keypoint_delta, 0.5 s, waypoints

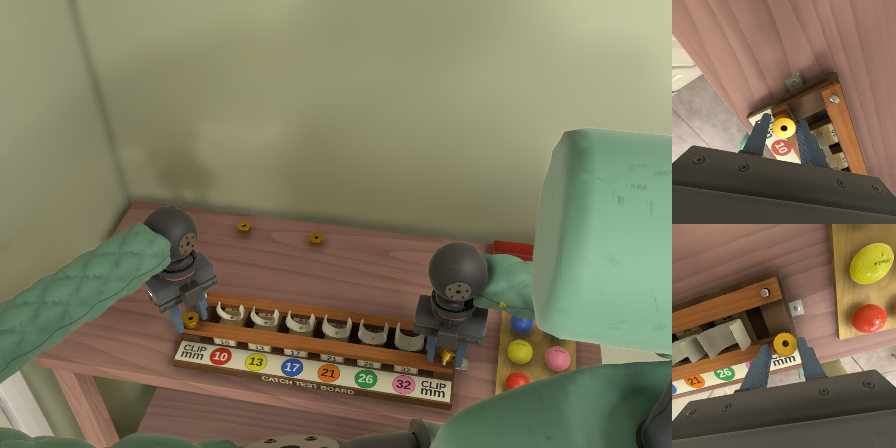R 174 955 716, 0 100 1, 97 0 -26, 37. L -275 955 804, 1 100 0, 78 0 62, 37. Base. Camera 1022, -1 67 74, 100 1 0

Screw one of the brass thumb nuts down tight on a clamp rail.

R500500500513500444483500554 L500500500444501521556501480 B500500500
